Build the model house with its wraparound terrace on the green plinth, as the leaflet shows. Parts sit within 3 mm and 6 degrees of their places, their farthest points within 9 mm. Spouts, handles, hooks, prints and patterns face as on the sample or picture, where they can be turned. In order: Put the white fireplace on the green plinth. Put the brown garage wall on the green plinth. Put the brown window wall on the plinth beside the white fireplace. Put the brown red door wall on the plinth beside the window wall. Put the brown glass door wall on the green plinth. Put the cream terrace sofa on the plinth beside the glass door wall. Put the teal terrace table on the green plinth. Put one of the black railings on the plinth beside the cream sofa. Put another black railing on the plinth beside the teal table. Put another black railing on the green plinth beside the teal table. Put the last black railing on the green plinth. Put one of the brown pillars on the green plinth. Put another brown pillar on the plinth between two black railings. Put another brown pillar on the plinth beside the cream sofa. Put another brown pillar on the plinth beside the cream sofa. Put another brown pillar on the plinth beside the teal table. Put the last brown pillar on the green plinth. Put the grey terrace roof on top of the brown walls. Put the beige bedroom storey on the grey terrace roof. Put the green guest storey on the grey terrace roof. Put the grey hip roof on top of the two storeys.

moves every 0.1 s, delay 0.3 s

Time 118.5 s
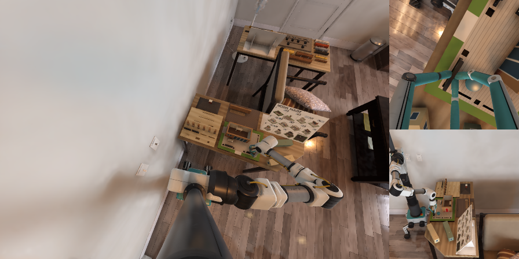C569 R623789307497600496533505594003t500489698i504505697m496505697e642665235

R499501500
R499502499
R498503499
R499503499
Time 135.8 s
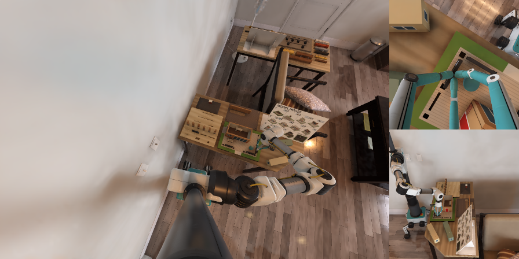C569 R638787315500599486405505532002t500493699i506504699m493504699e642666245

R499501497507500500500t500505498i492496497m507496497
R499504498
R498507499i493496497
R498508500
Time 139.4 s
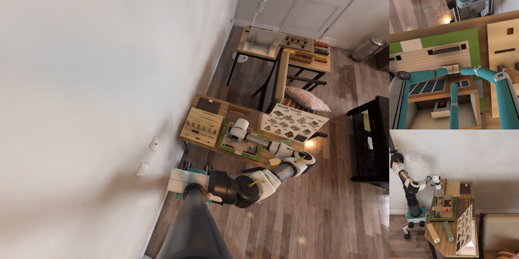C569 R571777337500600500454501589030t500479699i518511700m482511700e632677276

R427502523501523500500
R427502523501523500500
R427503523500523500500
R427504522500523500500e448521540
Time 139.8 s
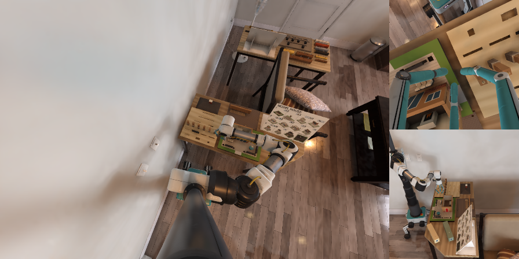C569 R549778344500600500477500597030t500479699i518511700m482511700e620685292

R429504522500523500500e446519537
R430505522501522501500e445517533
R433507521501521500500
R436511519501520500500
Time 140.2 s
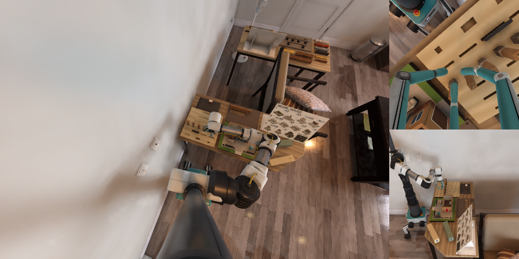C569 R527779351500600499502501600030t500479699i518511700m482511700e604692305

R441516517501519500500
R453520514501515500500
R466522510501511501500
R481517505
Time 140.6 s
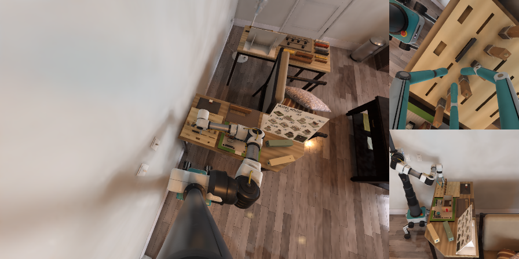C569 R508783357500600500524500597030t500479699i518511700m482511700e586698313

hold
hold
hold
hold
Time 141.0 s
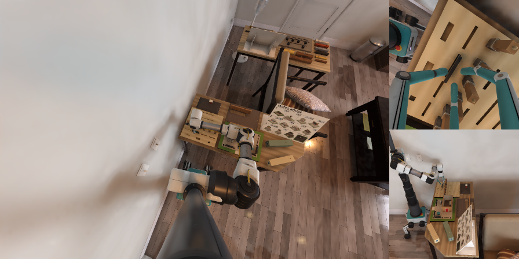C569 R500789360500600500533500594030t500479699i518511700m482511700e578702314

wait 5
R499506500
R500511500
R500517499
R499517499t500503500i497498500m503498500e496504499
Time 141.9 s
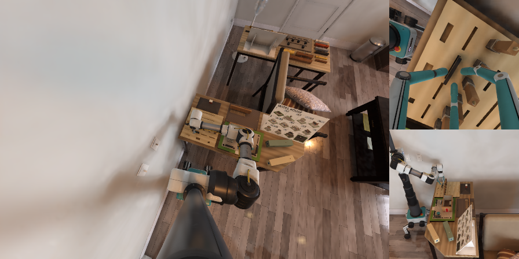C569 R500789360499600500533500594030t500479699i518511700m482511700e578702314

R498513498t500505500i495497500m505497500
R498507498t500505500
R498502498t500505500i495497500m505497500
Rt500505500i496497500
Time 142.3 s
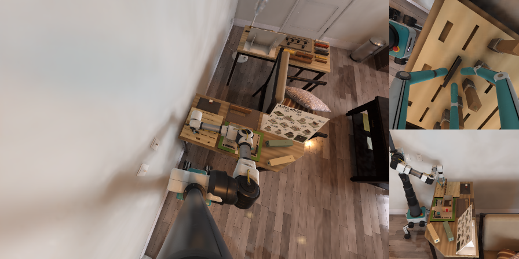C569 R500794360500600500533500594026t500481699i517510700m484510700e577704313

Rt500503499i495497498m505497498
Rt500509497i489493495m511493495
Rt500514494i482490492m518489492
R499498499t500517494i484489493m516489493
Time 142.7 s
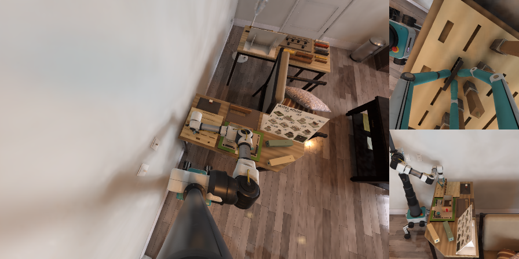C569 R500795360500600500533500594012t500487699i510506699m490506699e577704313

R499494499i488490494m512490494
R499488499i489489494m512489494
R499481500
R499476500m511488494
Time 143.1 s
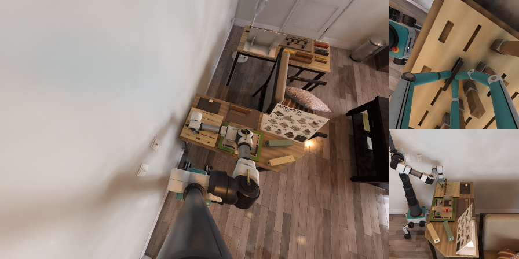C569 R500795360499600500533500594003t500489698i504505697m496505697e577704313

R499479500t500515495i486490493m515490493
hold
hold
hold
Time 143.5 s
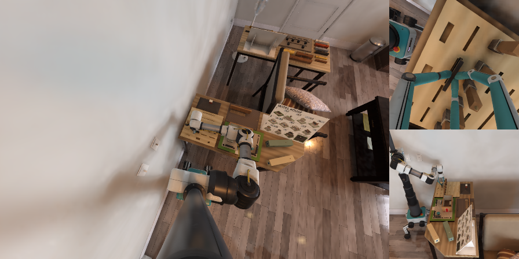C569 R500790360499600500533500594003t500489698i504504697m495504697e578702314

hold
R500488499
R503477498500499499500
R512460497500496499500
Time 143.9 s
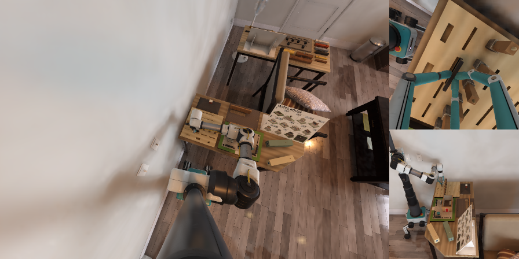C569 R500788360499600500533500594003t500489698i504505697m496505697e579702314

R523450495499493499500e529473502
R539449493499488499500e542469497
R552455491499485500500e551468490
R562466489499481500500
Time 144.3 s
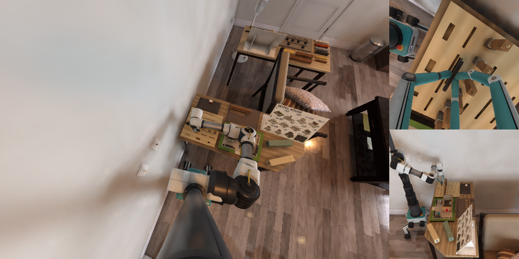C569 R503778359500600500530500595003t500489698i504505697m496505697e583698315

R567475488499479499500
R570484487499478499500
R572490488499478499500
R573494488499478499500
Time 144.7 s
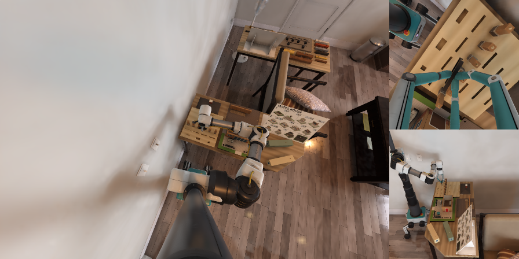C569 R523766356500600500509500600003t500489698i504505697m496505697e599688310

R573496488499478499500e549479459
R573497487499477499500e546477458
R573497487499477499500
R573498487499477499500m514489493
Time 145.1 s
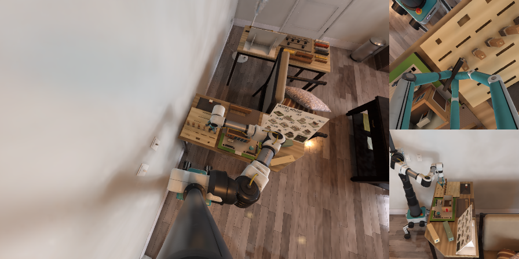C569 R545764353501600499486501599003t500489698i504505697m496505697e615683299

R573497488499478499500
R573497488499478499500
R573497487499478499500
R573497487499477499500
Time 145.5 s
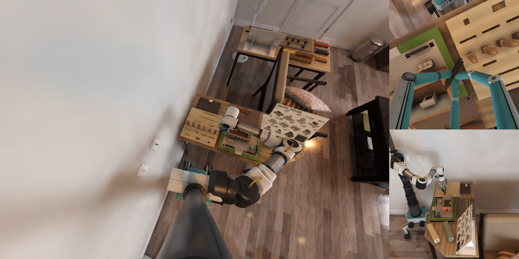C569 R565764350502600499465501594003t500489698i504505697m496505697e627676286

R573497487499477499500
R573497487499477499500e519482459
R573497487499477499500e516482462
R573498487499477499500
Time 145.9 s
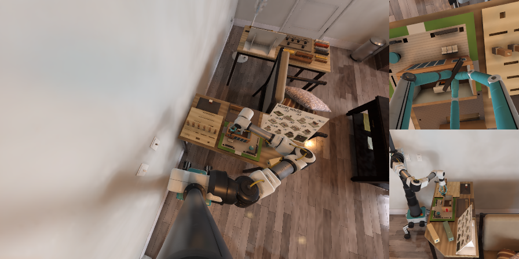C569 R588763347502600499444503583003t500489698i504505697m496505697e635672272

R572498488499477499500
R571501488499478499500
R570505488499478499500
R566512488499479499500
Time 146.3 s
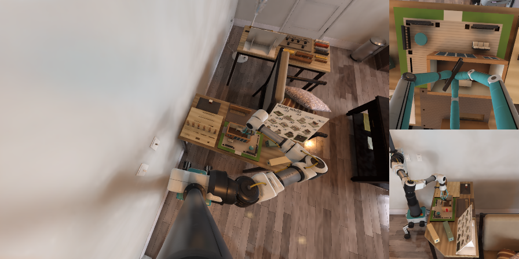C569 R610763343503600498426504567003t500489698i504505697m496505697e640667261

R562519489499481499500
R555527490499483499500
R547535492499485499500
R536543493499488499500
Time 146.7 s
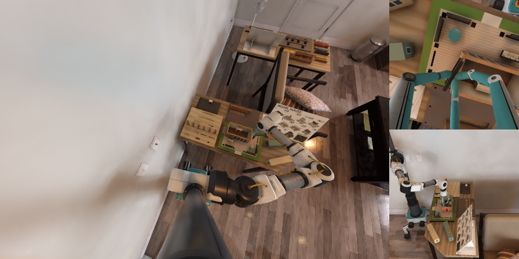C569 R634767340504600498412505547003t500489698i504505697m496505697e641666255

R526547495500492499500e496513511
R516545496500495499500
R509538497
R503525499501498500500
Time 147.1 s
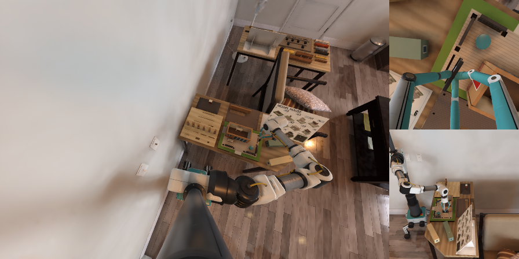C569 R645781338504600497407505535003t500489698i504505697m496505697e640669256

hold
hold
R498500499
hold
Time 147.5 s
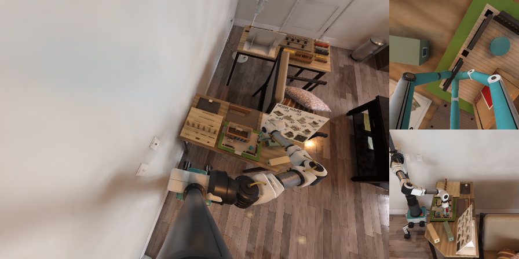C569 R647789338504600497406505533003t500489698i504505697m496505697e639671258

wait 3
R498498499
hold
hold
R497498500
R495499501
hold
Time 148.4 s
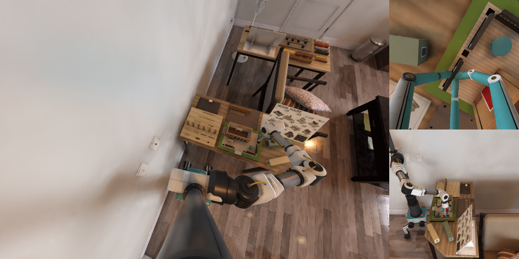C569 R647789338504600498406505533003t500489698i504505697m496505697e639672258

R496500500
R497501499
R498502499
R499502499
R499502499
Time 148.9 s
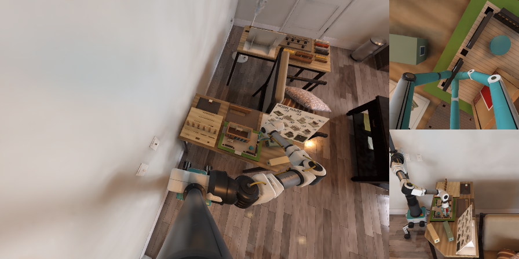C569 R646789338504600498406505533003t500489698i504505697m496505697e639672258

R499502499
R499502499t500511496i489492495m510491495
Rt500504499i496497499m503497499
R499499499t500499500i501500500m499500500
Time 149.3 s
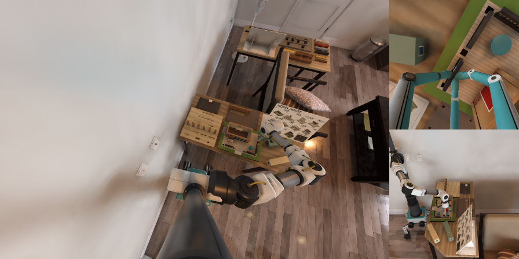C569 R646791338504600498406505533003t500489698i504505697m496505697e639672259

R499497499t500499500i501501500m499501500
R499496499t500499500i502501500m499501500
Rt500498500i502501500m498501500
Ri502501500m498501500
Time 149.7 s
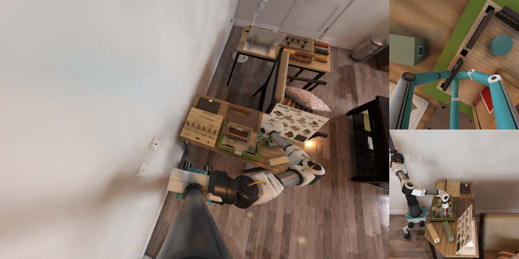C569 R646791338504600498406505533006t500487699i505505697m494505697e639673259

Ri502501500m497501500
Rt500499500i505501501m495501501
Rt500499500i505501501m495501501
Rt500499500i505501501m495501501
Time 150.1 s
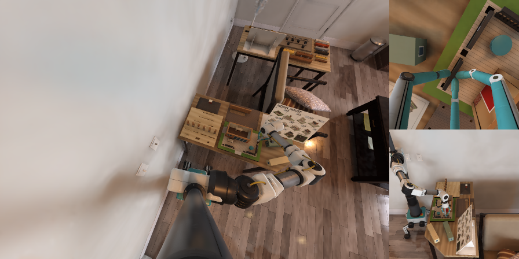C569 R646790338504600498406505533011t500485699i508507697m492507698e639672259

R498497499t500501500i500499501m500499501
R499491499t500503501i498498501m502498501
R499485499500500501500
R501485498501500503500t500504500i496498500m504498500
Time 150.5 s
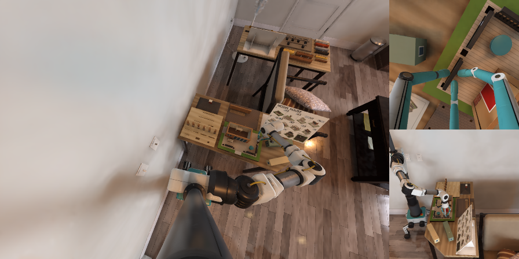C569 R646790338504600498406505533019t500484699i513508699m487508699e639672259

R501490498502500504500t500506500i496498500m504498500
R502496498502500504500i496498500m504498500
R501501498t500505500i496498500m504498500
R500504499501500501500t500505500i496498500m504498500
